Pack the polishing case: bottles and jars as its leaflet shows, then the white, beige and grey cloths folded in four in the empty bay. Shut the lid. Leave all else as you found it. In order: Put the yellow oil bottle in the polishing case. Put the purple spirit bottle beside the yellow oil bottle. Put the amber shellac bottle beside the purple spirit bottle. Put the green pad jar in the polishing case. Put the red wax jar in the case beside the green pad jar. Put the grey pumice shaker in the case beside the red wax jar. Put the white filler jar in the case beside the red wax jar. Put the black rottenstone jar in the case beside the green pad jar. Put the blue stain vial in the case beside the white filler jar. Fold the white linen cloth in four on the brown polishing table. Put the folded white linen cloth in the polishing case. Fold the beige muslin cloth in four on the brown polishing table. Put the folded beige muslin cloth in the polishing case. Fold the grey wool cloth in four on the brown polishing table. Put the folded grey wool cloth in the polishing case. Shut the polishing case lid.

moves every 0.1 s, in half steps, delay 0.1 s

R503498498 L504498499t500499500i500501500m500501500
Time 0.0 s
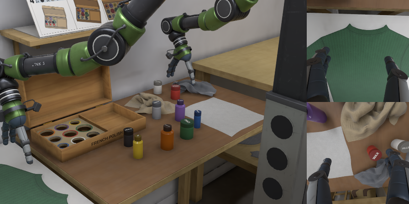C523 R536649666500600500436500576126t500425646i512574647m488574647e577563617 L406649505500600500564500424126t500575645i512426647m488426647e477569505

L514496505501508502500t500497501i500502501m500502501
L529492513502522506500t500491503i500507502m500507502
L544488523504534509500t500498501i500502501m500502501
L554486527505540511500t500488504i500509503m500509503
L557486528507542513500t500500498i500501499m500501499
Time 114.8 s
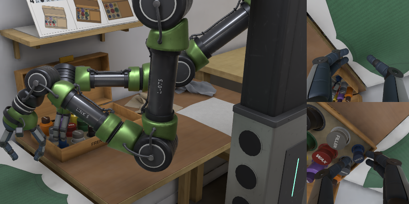C523 R427659550482598499496498400036t500473645i512526646m488526646e523596540 L414647494500600505401500483043t500530645i512470647m488470647e507630475

R504460499
R504470499
hold
hold
hold
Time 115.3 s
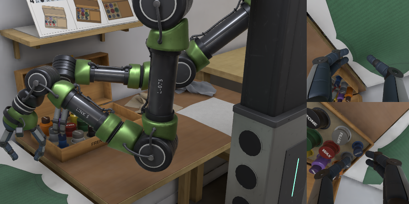C523 R428653550482598499496498400036t500473645i512526646m488526646e524597540 L414647494500600505401500483043t500530645i512470647m488470647e507630475

hold
R503494500 L503494500
R503484500e497482500 L503484500e500486500
R503468500e497464500 L503468500e500468500
R503450500e497448500 L503450498e500452500
R503436500e497442500 L504436499e496446501
R504430499e497442500 L504432499e494446502
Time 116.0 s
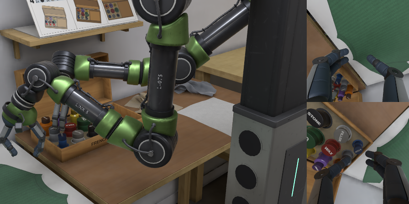C523 R428648550482598499496498400036t500473645i512526646m488526646e523593540 L414643494500600505401500483043t500530645i512470647m488470647e507626475

R504436499e497442500 L503436500e494446502
R503440500e497442500 L502442499e496446501
R503446500e497442500 L502446499e498446501
R503444500e497442500 L503444500e498446501
R504444499e497442500 L503444500e498446501
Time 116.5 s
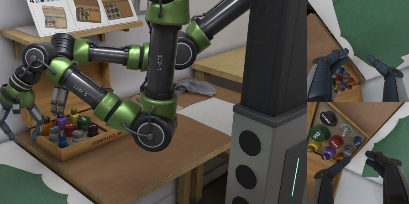C523 R428635550482598499496498400036t500473645i512526646m488526646e523581540 L414630494500600505401500483043t500530645i512470647m488470647e507614476

R504446499e497442500 L503446500e500446500
R504456499e497442500 L503456500e504446499
R503472500e497456500 L504472499e504460499
L504486499
hold
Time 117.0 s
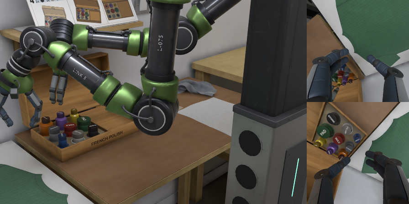C523 R428625550482598499496498400036t500473645i512526646m488526646e524570540 L414620494500600505401500483043t500530645i512470647m488470647e507603475

hold
hold
B500497500
B500489500
B500478500
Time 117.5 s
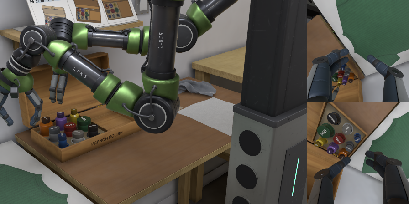C523 R428625550482598499496498400036t500473645i512526646m488526646e524569540 L415620494500600505401501483043t500530645i512470647m488470647e508602476

R510496503 B500467500
B500458500
B500449500
B500443500
B500438500
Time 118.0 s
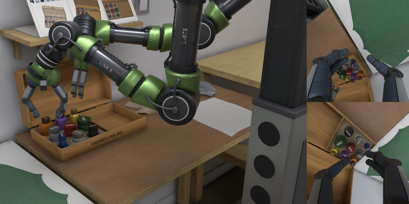C523 R445625564482598499496498400036t500473645i512526646m488526646e539570552 L432620508500600505401500483043t500530645i512470647m488470647e522602487

B500435500
B500433501
B500432501
B500433500
B500436500
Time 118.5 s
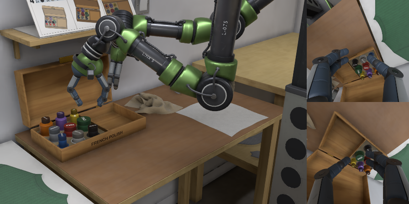C523 R472625587482598499496498400036t500473645i512526646m488526646e565569574 L459620531500600505401501483043t500530645i512470647m488470647e549602510

B500441500
B500447500
B500454500
B500463500
B500473500
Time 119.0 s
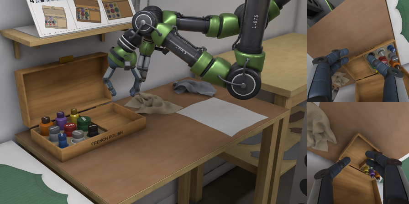C523 R495625606482598499496498400036t500473645i512526646m488526646e588569594 L482620550499600505401500483043t500530645i512470647m488470647e573602530

B500483500
hold
hold
hold
B500499500 E493506
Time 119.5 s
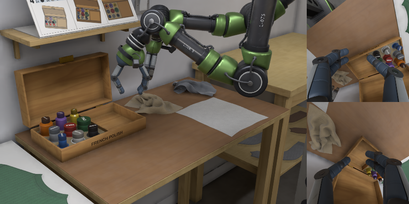C523 R499625609482598499496498400036t500473645i512526646m488526646e595569599 L486620553500600505401500483043t500530645i512470647m488470647e579602535

E475521
E457536
E453539
hold
hold
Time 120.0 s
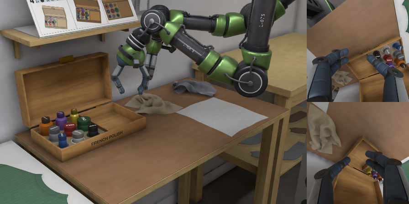C523 R499625610482598499496498400036t500473645i512526646m488526646e595569600 L486620554499600505401500483043t500530645i512470647m488470647e579602535

hold
hold
hold
hold
hold
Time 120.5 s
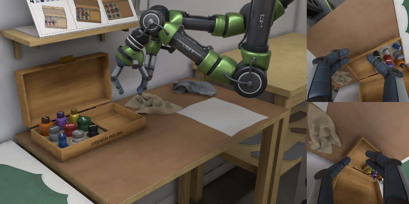C523 R499625609482598499496498400036t500473645i512526646m488526646e595569600 L486620553500600505401500483043t500530645i512470647m488470647e579602535

R526502508500496500500 L517504505500504500500
R549508513501492499500 L530510512499510501500
R579514521501486496500 L549516521499514501500
R594516528501484496500 L560518526497518500500
R607518532501482496500 L568520530497520500500
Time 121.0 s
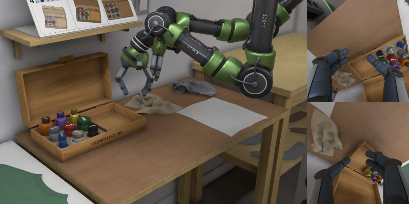C523 R507627612483599498502499400036t500473645i512526646m488526646e601576601 L491622556500600504401500488043t500530645i512470647m488470647e583602534

R611520533503480494500 L570524530497522500500
R614520533503480494500 L572526532497522500500
R614520533503480494500 L572526532499522501500
R614520533503480494500 L572526532500522500500
R614520533501480493500 L572526532500524500500
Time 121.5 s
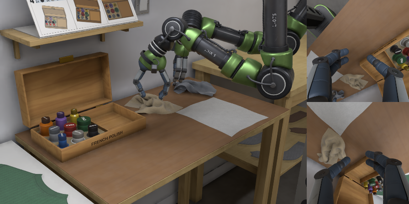C523 R530631619487599498516500401036t500473645i512526646m488526646e623591604 L505627562500600502400499504043t500530645i512470647m488470647e596601529

R616522534501480493500 L573526530497524500500
R616522534501480493500 L573526530497524500500
R616524531503480494500 L572526532497522500500
R614524527503480494500 L573526533499522499500i500501500
R613528523503482494500 L582530535500524500500
